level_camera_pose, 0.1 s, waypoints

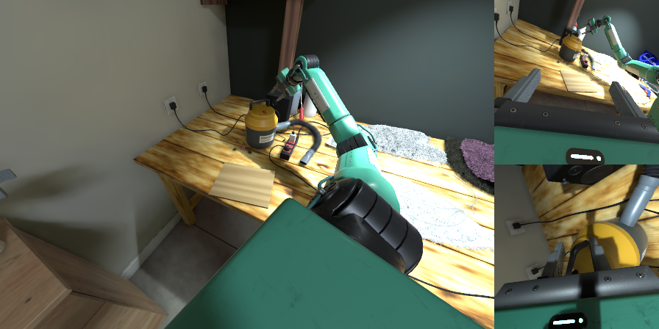R 146 326 834, -39 74 55, 61 65 -45, 38. L -463 243 195, 65 13 75, 75 -27 -61, 110. Camera 1347, 0 70 72, 100 0 0
R537582458461574555561565455038 L384561299565513575575473439110

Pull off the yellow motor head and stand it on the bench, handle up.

R524579451477584549550554432038
